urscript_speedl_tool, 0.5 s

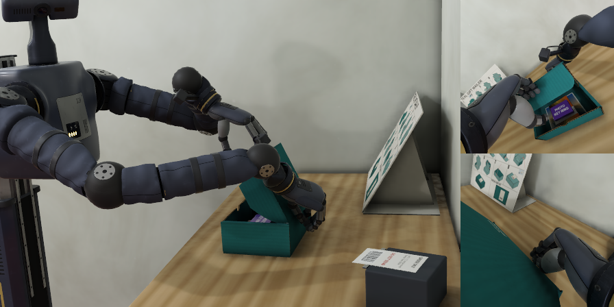R 139 445 1331, -5 88 46, 99 0 11, 0, tips 14 44 122, 22 51 126, 3 50 126, -13 51 122, -27 53 109. L 13 308 1414, 16 99 -6, -93 17 31, 49, tips 15 -15 125, 21 -80 125, 4 -78 125, -12 -79 121, -27 -81 109. Base. Camera 510, -1 21 98, 100 6 0

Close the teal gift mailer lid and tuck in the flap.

speedl(in_tool([-0.027, 0.018, -0.036, 0.00, 0.00, 0.00]), a=5) # right
rq_move(255) # right
set_thumb([-0.001, -0.003, -0.001]) # right
set_index([0.000, 0.000, 0.000]) # right
set_middle([0.002, -0.001, -0.002]) # right
set_ring([0.000, 0.000, 0.000]) # right
set_little([0.000, 0.000, 0.000]) # right
speedl(in_tool([-0.002, -0.026, -0.029, -0.07, 0.00, -0.01]), a=5) # left
rq_move(116) # left
set_thumb([0.000, 0.002, -0.001]) # left
set_index([-0.001, -0.002, -0.001]) # left
set_middle([0.000, 0.000, 0.000]) # left
set_ring([0.000, -0.003, 0.000]) # left
set_little([0.000, 0.000, 0.000]) # left
set_base([0.000, 0.000, 0.000])
